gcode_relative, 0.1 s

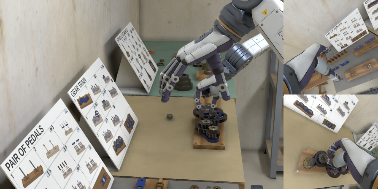R 415 -365 119, -1 0 -100, 95 -31 0, 17, tips 15 32 124, 24 64 125, 7 63 125, -10 42 56, -22 42 51. L 440 337 417, 0 0 -100, -100 0 0, 96, tips 15 12 123, 21 -106 124, 4 -106 125, -13 -107 122, -28 -104 102. Base. Camera 422 1222 727, 13 -93 -33, -99 -14 -2

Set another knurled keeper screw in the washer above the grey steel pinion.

T1 G91 G1 X0.2 Y0.9 Z-6.1 A0.0 B0.0 C0.0 S2.2
